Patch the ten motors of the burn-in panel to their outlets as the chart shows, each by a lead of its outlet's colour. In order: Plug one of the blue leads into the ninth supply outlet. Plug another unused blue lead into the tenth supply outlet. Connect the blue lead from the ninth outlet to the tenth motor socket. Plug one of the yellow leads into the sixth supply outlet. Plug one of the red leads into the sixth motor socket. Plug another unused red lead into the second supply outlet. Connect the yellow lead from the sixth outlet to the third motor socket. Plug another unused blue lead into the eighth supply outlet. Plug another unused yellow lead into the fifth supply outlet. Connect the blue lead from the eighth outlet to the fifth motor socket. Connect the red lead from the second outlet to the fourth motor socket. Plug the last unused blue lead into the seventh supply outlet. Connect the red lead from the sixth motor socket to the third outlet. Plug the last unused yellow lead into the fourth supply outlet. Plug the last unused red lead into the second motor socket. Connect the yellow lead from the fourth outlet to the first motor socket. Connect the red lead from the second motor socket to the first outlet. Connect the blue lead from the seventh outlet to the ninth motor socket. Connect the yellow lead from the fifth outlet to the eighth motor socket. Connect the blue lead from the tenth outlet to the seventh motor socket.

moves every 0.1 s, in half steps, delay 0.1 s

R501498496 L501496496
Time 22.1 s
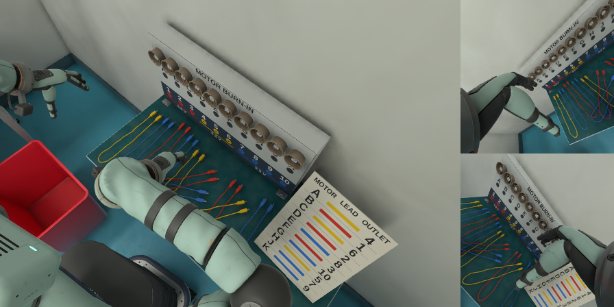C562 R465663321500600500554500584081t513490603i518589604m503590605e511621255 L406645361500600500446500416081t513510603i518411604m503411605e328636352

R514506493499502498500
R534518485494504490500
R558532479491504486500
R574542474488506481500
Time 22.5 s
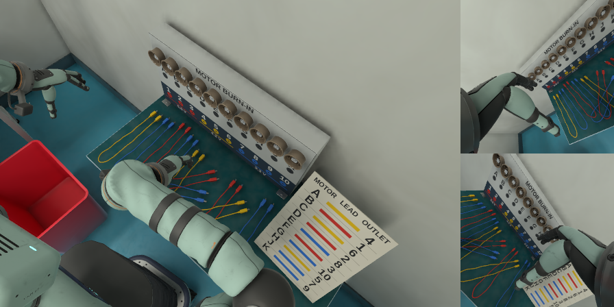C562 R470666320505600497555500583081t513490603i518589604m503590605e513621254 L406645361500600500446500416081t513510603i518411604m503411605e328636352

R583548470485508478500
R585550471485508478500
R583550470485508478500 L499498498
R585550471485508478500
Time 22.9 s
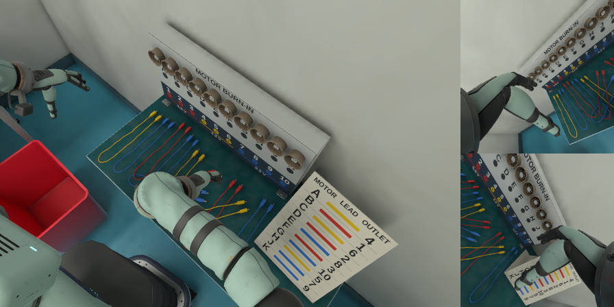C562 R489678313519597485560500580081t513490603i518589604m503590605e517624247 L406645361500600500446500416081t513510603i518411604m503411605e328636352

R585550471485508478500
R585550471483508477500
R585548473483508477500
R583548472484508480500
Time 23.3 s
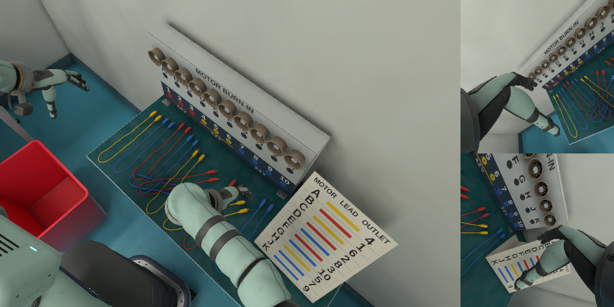C562 R508689307533590472565500576081t513490603i518589604m503590605e521627243 L406645361500600500446500416081t513510603i518411604m503411605e328636352

R572544474486506482500
R556532480489504485500
R534518487494504490500
hold
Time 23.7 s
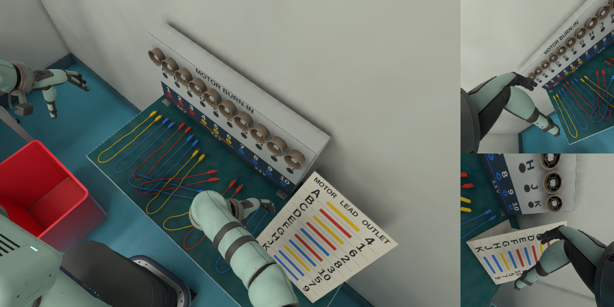C562 R523698302541583462568500574081t513490603i518589604m503590605e523631241 L406645361500600500446500416081t513510603i518411604m503411605e328636352

hold
hold
hold
hold
R499494498
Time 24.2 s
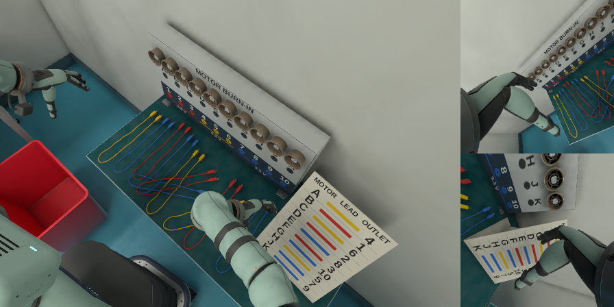C562 R523698301542582461568500573081t513490603i518589604m503590605e523631241 L406645361500600500446500416081t513510603i518411604m503411605e328636352

hold
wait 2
Lm500501500
Li498500500m500516499
Li496500500m500537488
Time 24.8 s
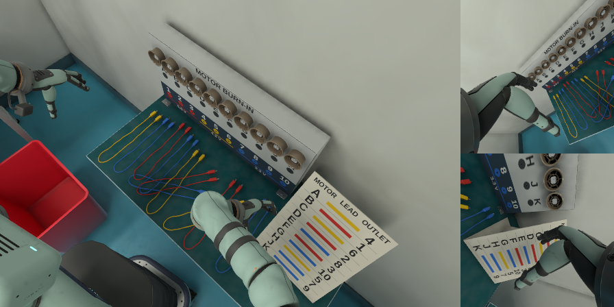C562 R523698301542582461568500573081t513490603i518589604m503590605e523631241 L406645361500600500446500416081t513510603i518411604m503411605e328636352

Li496500500m501547468
Li497500500m502535463
Lm501515473
hold
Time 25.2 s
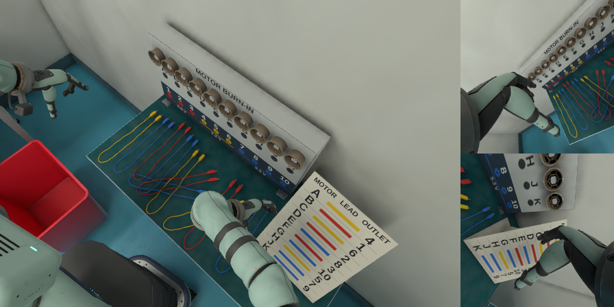C562 R523698301542582461568500573081t513490603i518589604m503590605e523631241 L406645361500600500446500416062t513510603i514411604m504460577e328636352

Lm500501494
hold
B503495495
B509484484
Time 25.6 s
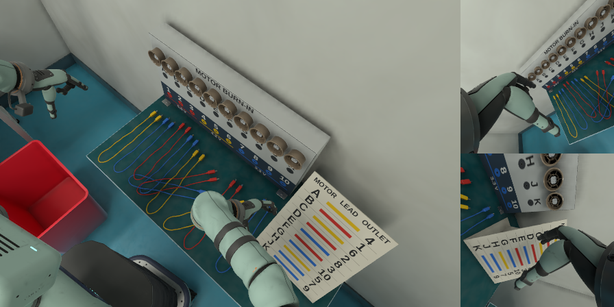C562 R523698301542582461568500573081t513490603i518589604m503590605e523631241 L406645361500600500446500416061t513511603i513411604m505463563e328636352

B516471471
R518506494 B521463462
B522460460
B519465466
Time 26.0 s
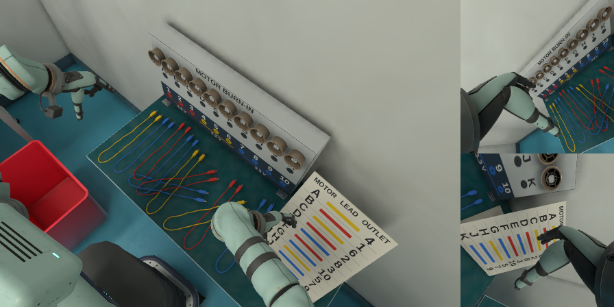C562 R540697291539582458574500567081t513490603i518589604m503590605e535631230 L427645359501600500440500420061t513511603i513411604m505464563e351636357

B513477477
hold
hold
hold
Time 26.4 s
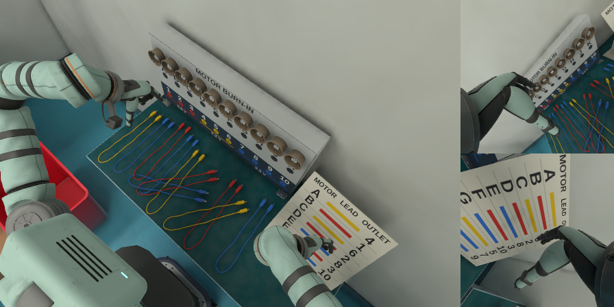C562 R557699278535583456578500562081t513490603i518589604m503590605e546631220 L451645355499600500434500425061t513511603i513411604m505464563e369636358

hold
hold
hold
hold
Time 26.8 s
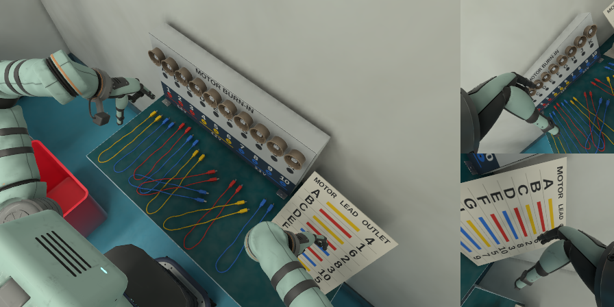C562 R554698280536582455578500562081t513490603i518589604m503590605e545631220 L447645356500600500434500425061t513511603i513411604m505464563e369636359

hold
hold
hold
L500518510501508502500t500496501i500503501
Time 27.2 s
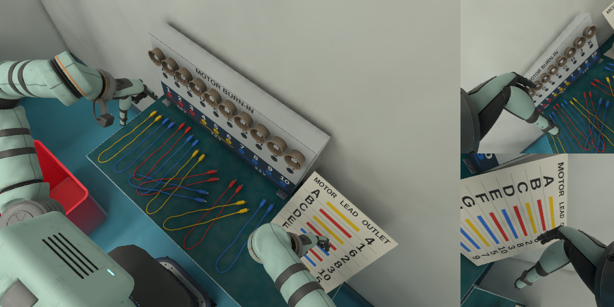C562 R555698279536582455578500562081t513490603i518589604m503590605e545631220 L448645356500600500434500425061t513511603i513411604m505464563e369636359

L501540523505518505500t500491501i500509501
L498558534508524508500t500488501i500511501
L494570542508530508500t500487500i500513500
L492574543511532507500t500488500i500512500
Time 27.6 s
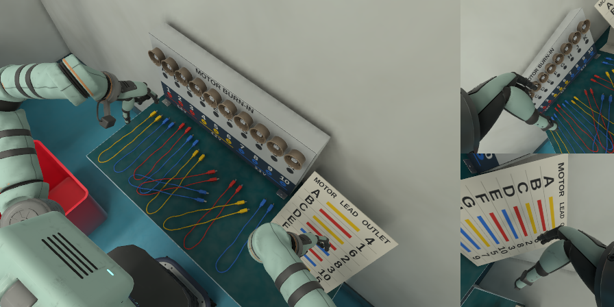C562 R555698279536582455578500562081t513490603i518589604m503590605e545631220 L448653361497600503426500433048t513502605i513420605m505464563e366642360

L494576544511532507500t500488500i500513500
L494576544511532507500t500487500i500513500
L496576544513532505500t500489500i500512500
L496576544513532505500t500491500i500505500
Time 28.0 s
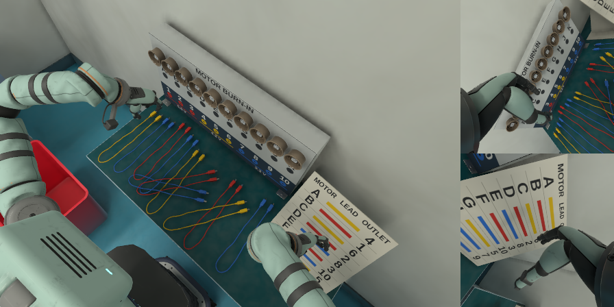C562 R555698279536582455578500562081t513490603i518589604m503590605e545631220 L446671372493599512412500453025t513487605i513436605m505464563e359652360

L494574542513532505500t500498500i500504500
L494574542514532503500t500497500
L494576544514532503500t500497499i500504499m500500499
L492576543512532503500t501489497i501512497m500500498
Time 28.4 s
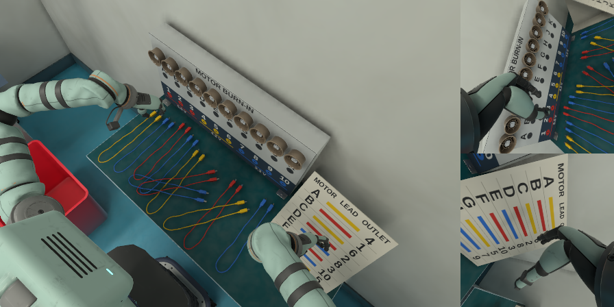C562 R555698279536582455578500562081t513490603i518589604m503590605e545631220 L446688382494597524403500476015t513480605i513442605m505464563e354659359

L492576543512532501500t500498500i500502500m500499500
L494576544515532499500t500494499i500505499m500500499
L494576544515532499500t499504501i499494501m500500501e503558505
L494576544515532499500i499495501
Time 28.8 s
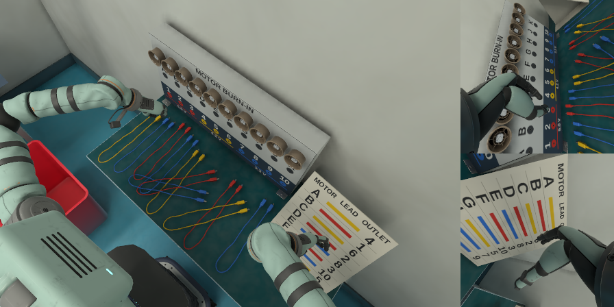C562 R555698279536582455578500562081t513490603i518589604m503590605e545631220 L445706393500594533400500501006t513474604i514448604m505463562e352667359

L494574544515532499500
L492574543515532497500
L492576543513532497500
L492576543513532497500
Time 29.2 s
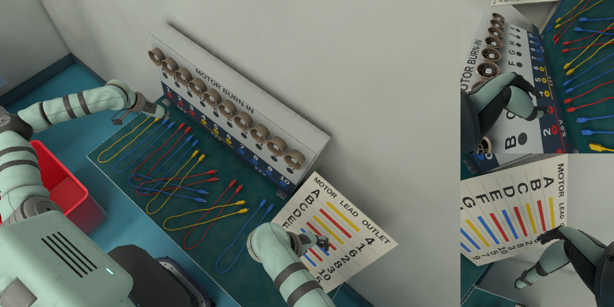C562 R555698280536582455578500562081t513490603i518589604m503590605e545631220 L444724404511591541403500525011t513477604i513444605m505464562e353681359

L494574544514532495500
L493574546514532495500
L493574546514532495500
L495578540512528495500
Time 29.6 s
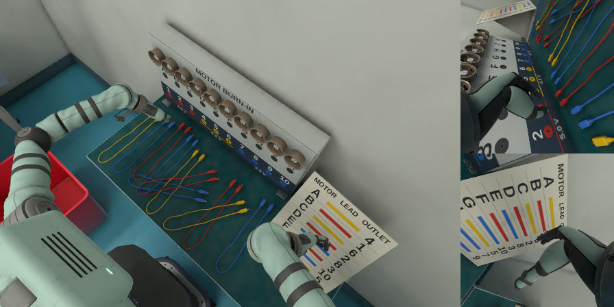C562 R555698279536582455578500562081t513490603i518589604m503590605e545631220 L443741414525586544412501548011t512477604i513444605m505464562e359697359

L495576530510522494500
L499562514507514497500
L500544502
L500522498
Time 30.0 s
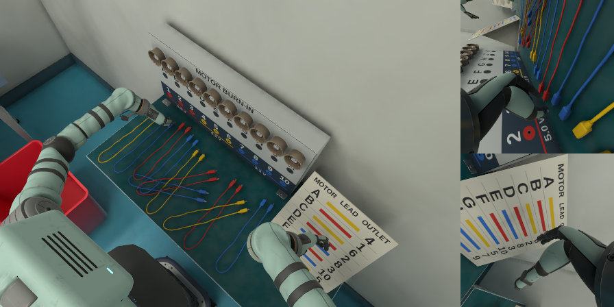C562 R555698280536582455578500562081t513490603i518589604m503590605e545631220 L442758421537582544422501563011t512477604i513444605m505464562e371708358

hold
hold
hold
hold
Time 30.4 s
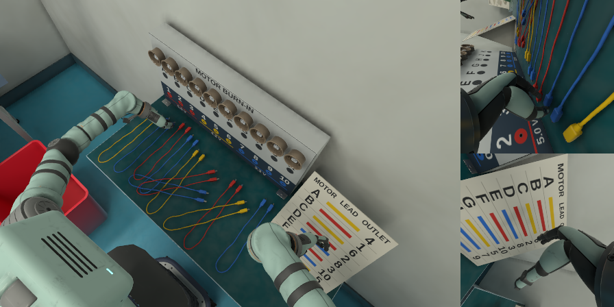C562 R555698279536582455578500562081t513490603i518589604m503590605e545631220 L442762421536582544422500563011t512477604i513444605m505464562e373709358

hold
L501494496
L501490496
hold
hold
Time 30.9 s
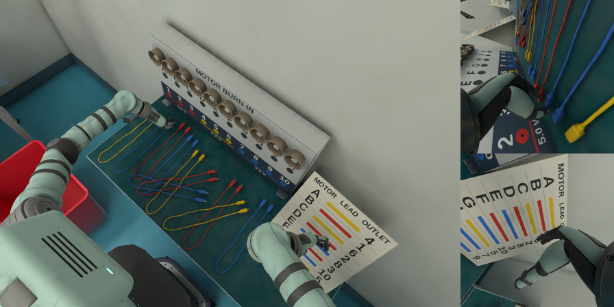C562 R555698279536582455578500562081t513490603i518589604m503590605e545631220 L442761421536582544422500563011t512477604i513444605m505464562e373709358

L500498498
L503504495
L508512492502500500500
L506516493
L501516496
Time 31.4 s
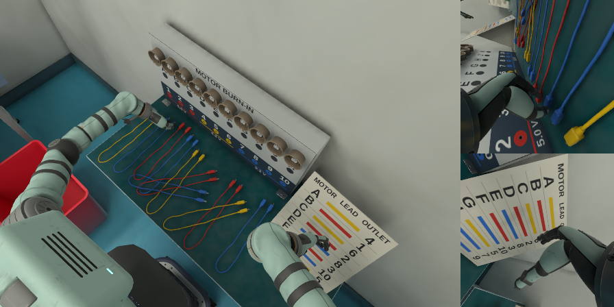C562 R555698279536582455578500562081t513490603i518589604m503590605e545631220 L443763421536582545422500563011t512477604i513444605m505464562e373710357

L499508496
hold
L499498498
hold
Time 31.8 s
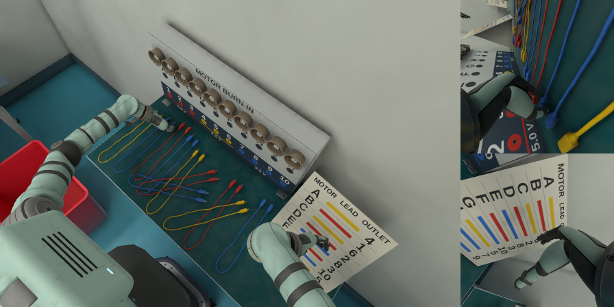C562 R555698279536582455578500562081t513490603i518589604m503590605e545631220 L443765420536582545422500563011t512477604i513444605m505464562e374711357

L500496498
Lt500498500i500503500
Lt500495500i500505500
Li500505500
Li500505500
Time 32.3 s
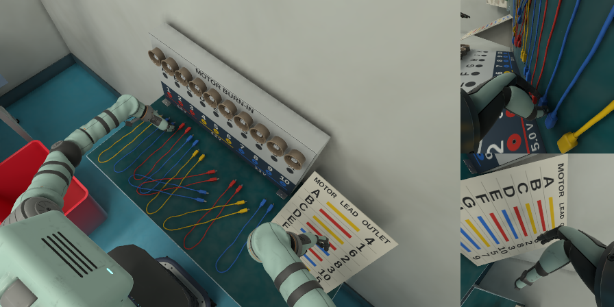C562 R555698279536582455578500562081t513490603i518589604m503590605e545631220 L443766421536582545422500563008t513476604i513446605m505464562e374711357

Lt500497500i501505500
Lt500497500i501506500
Lt500498500i500504499
Lt501492497i501509496m500500498
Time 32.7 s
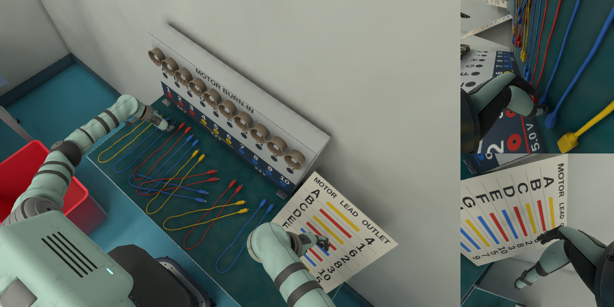C562 R555698279536582455578500562081t513490603i518589604m503590605e545631220 L443766421536582545422500563003t513473604i513450606m505464562e374711357

Lt502485495i503514494m500500497
Lt502484494i503514494
Lt502484494i503515494m500500497
hold
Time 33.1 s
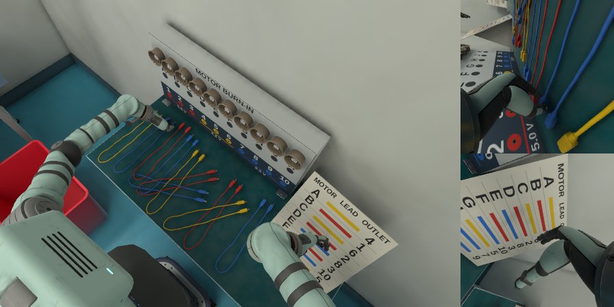C562 R555698279536582455578500562081t513490603i518589604m503590605e545631220 L443765421536582545422500563002t513472604i515452605m505464560e374711357

Lt502485495m500500497
hold
hold
Lt504485495m500500498
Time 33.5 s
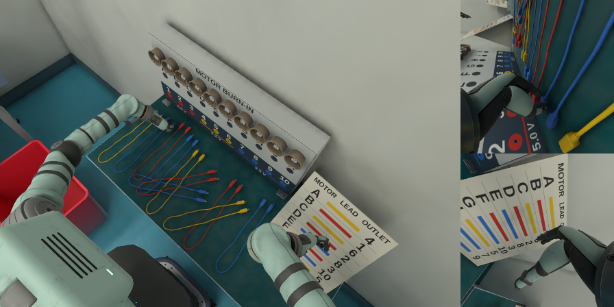C562 R555698279536582455578500562081t513490603i518589604m503590605e545631220 L444765421536582545422500563001t512471604i517452605m505463557e374711357

L499486498t505480492i500520490m500500498
L499458498t505479492i500521490m500500498
L506428491t506479491m500499498
L516410475e465460510
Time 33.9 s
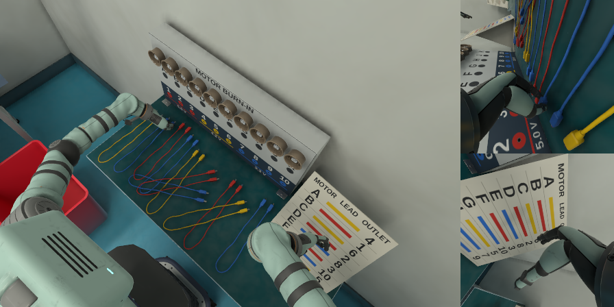C562 R555698280536582455578500562081t513490603i518589604m503590605e545631220 L444761421536582545422500563001t512471604i515452605m505463555e372710357

L526406459e465456510
L537410449e475460509
L542414444e486462509
L543416440e491462510
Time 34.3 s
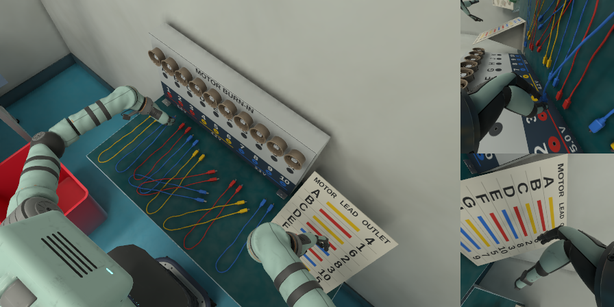C562 R555698279536582455578500562081t513490603i518589604m503590605e545631220 L449742413535582546422499562001t515471604i514451605m505462553e364701359

L545416441499502498500e499462514
L545416441t501480492
L543414440
L542414442500502500500
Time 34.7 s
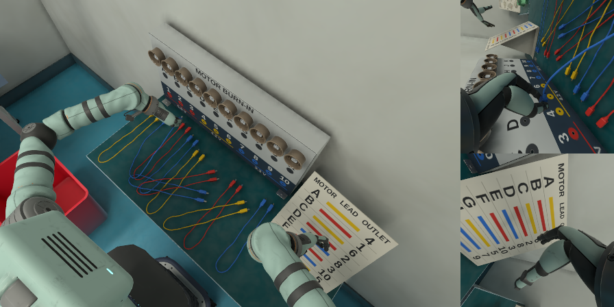C562 R555698279536582455578500562081t513490603i518589604m503590605e545631220 L458725400536582545422500563001t516471604i514451605m505462553e362692362

L542414442
L545416441
L542416442
L542416442498502500500
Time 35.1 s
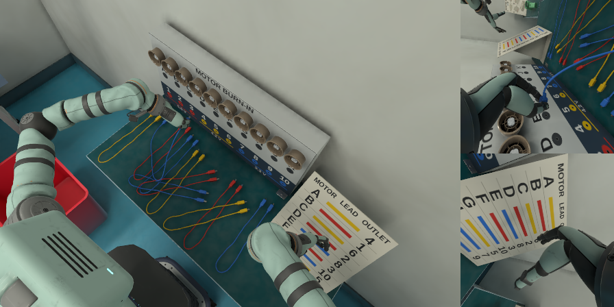C562 R555698279536582455578500562081t513490603i518589604m503590605e545631220 L468706388536582545422499563001t516471604i514451605m505462553e367683365

L542416442t500479492
L542416442500502498500
L545418441
L550424438500502500500
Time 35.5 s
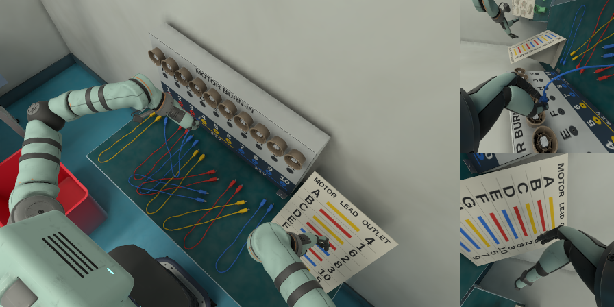C562 R555698279536582455578500562081t513490603i518589604m503590605e545631220 L477688375536582545423500564001t515471604i514451605m505462553e376674369

L560446438
L572478441
L576516450500502498500
L568554465
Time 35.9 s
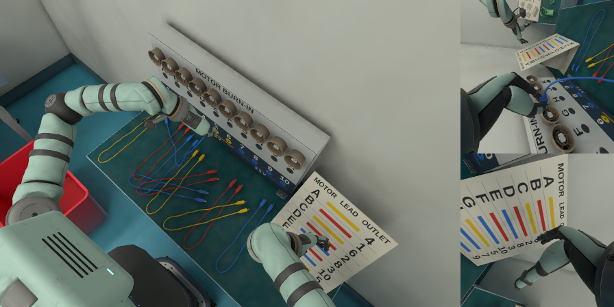C562 R555698279536582455578500562081t513490603i518589604m503590605e545631220 L491678362536582544423499564001t514471604i514451605m505462553e392668370

L560578479
L552588488
L549592491
L549594491500502498500
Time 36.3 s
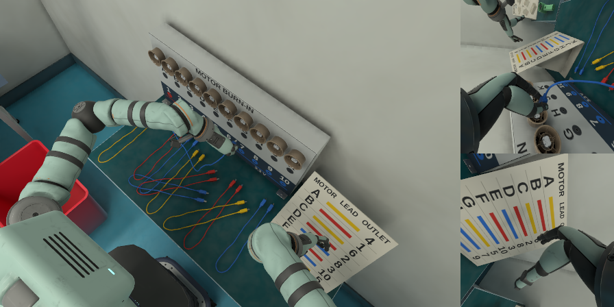C562 R555698279536582455578500562081t513490603i518589604m503590605e545631220 L505693357537582544424499565001t514471604i514451605m505462553e405677369

L549594491
L549594491
L549594491
L549592491
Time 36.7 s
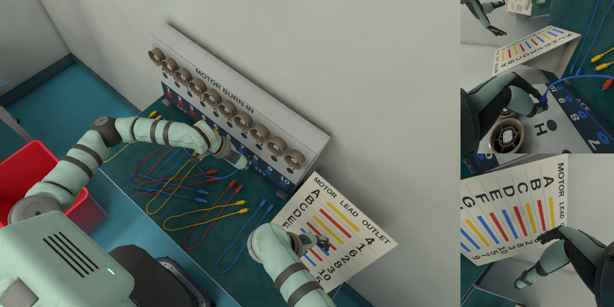C562 R555698279536582455578500562081t513490603i518589604m503590605e545631220 L517714355537582544424499565001t514471604i514451605m505462553e414690364

L547594493
L547594491500502498500
L543594494
L531590499
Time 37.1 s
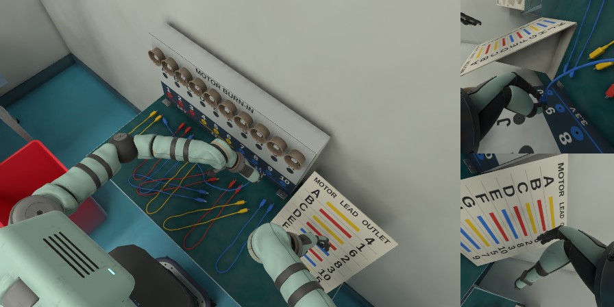C562 R555698279536582455578500562081t513490603i518589604m503590605e545631220 L529734352538582543425500566001t514471604i514451605m505462553e423700356

L522576509
L520552521
L511528521
L502510511
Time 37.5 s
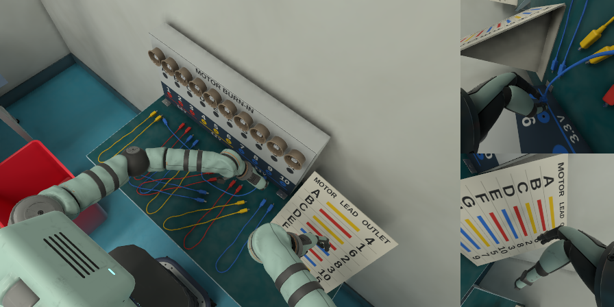C562 R555698279536582455578500562081t513490603i518589604m503590605e545631220 L536751354538582543425500566001t514471604i514451605m505462553e431706349

hold
hold
hold
hold
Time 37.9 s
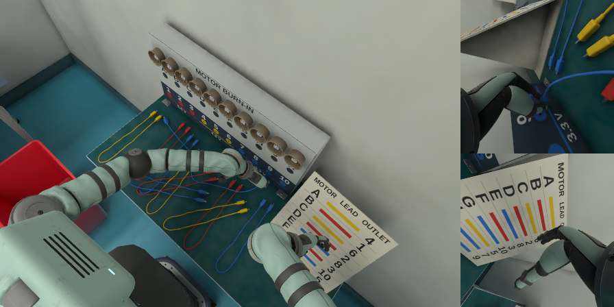C562 R555698279536582455578500562081t513490603i518589604m503590605e545631220 L537752356538582543425500566001t514471604i514451605m505462553e431706348

hold
L496498501
hold
hold
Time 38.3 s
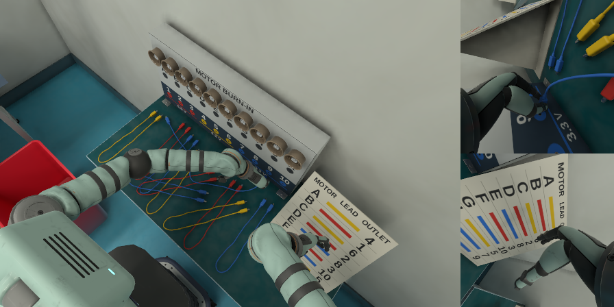C562 R555698279536582455578500562081t513490603i518589604m503590605e545631220 L536752356538582543425500566001t514471604i514451605m505462553e431706348

hold
L498496500500502502500
L500496502498506501500t501479491
L501494504498506500500
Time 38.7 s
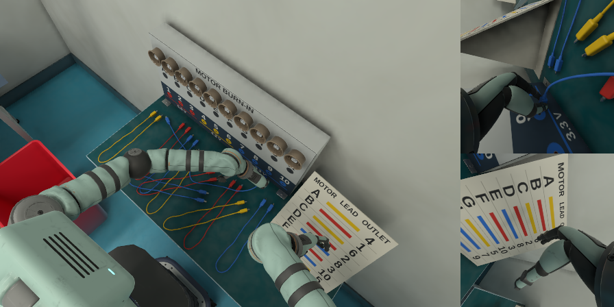C562 R555698279536582455578500562081t513490603i518589604m503590605e545631220 L536752356538582543425500567001t514471604i514451605m505462553e432706348

L501494504500506500500
L501496506
L501496506
L503496505
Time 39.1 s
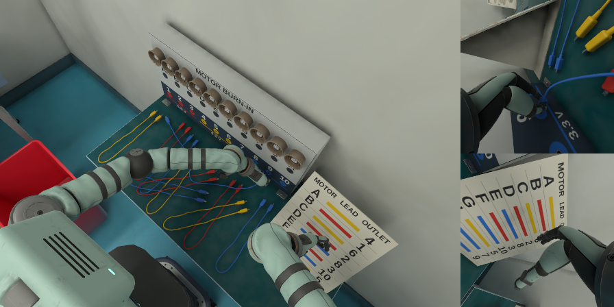C562 R555698279536582455578500562081t513490603i518589604m503590605e545631220 L537752357539582541428500570001t512471604i514451605m505462553e433705347

L503496505
L503498507
hold
L501498504
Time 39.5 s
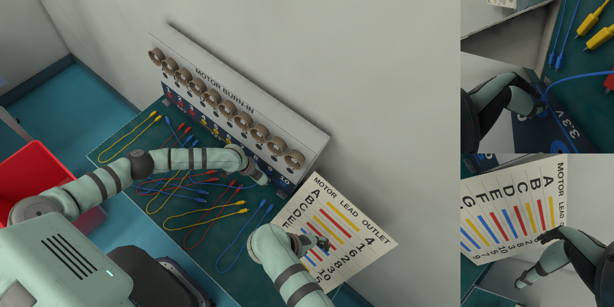C562 R555698279536582455578500562081t513490603i518589604m503590605e545631220 L538752358539582541428500570001t514471604i514451605m505462553e434705347

hold
hold
hold
hold
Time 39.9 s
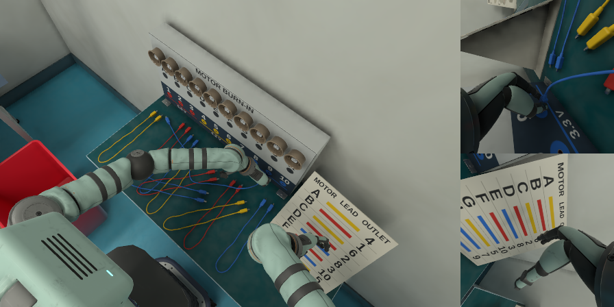C562 R555698279536582455578500562081t513490603i518589604m503590605e545631220 L538752358539582541428500570001t514471604i514451605m505462553e434705347

L496498499
L491498494
L488498491
L486496489
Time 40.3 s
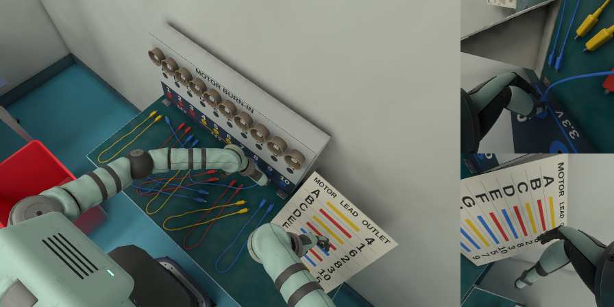C562 R555698279536582455578500562081t513490603i518589604m503590605e545631220 L537752357539582541428500570001t512471604i514451605m505462553e433705347

L490494491
hold
hold
hold
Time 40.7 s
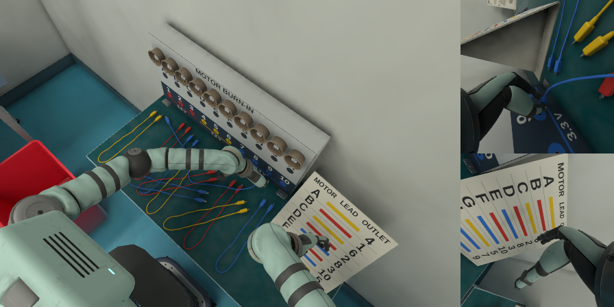C562 R555698279536582455578500562081t513490603i518589604m503590605e545631220 L536752356539582541428500569001t512470604i514451605m505462553e431706348

L500498500498496501500
L501498502497492503500t504480491
L501496502497490503500
L501496504498490501500
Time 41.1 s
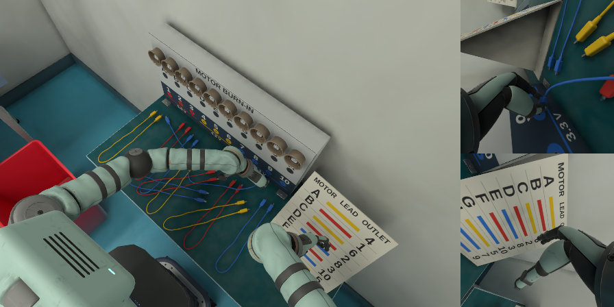C562 R555698279536582455578500562081t513490603i518589604m503590605e545631220 L537752356537583541426500567001t512471604i514451605m505462553e432705348

hold
L500498502
L501496502
L501496502
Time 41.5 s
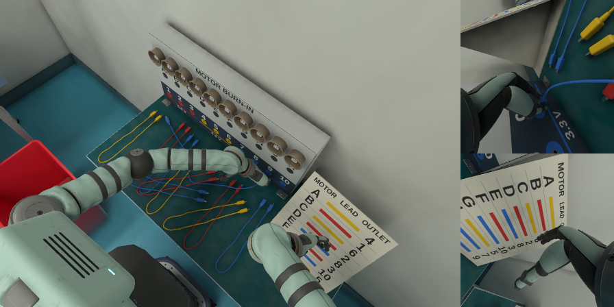C562 R555698279536582455578500562081t513490603i518589604m503590605e545631220 L537753357535584542423500564001t512471604i514451605m505462553e433705347

L501496504
L503496505
hold
hold
